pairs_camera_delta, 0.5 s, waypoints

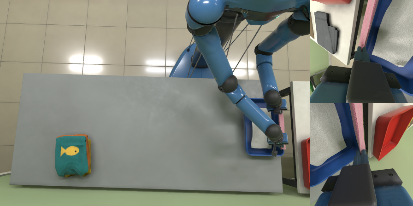R 703 233 1327, 56 42 71, 82 -15 -55, 4. L 713 44 1360, 57 32 76, -82 11 56, 3. Base. Camera 1452, 1 -17 -99

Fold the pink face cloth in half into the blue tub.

R: position x=-49 y=+4 z=+24 rotation rx=+3.7 ry=-3.1 rz=-0.4 grip=-3 | L: position x=-50 y=+2 z=+24 rotation rx=+1.0 ry=-3.1 rz=+0.7 grip=-1
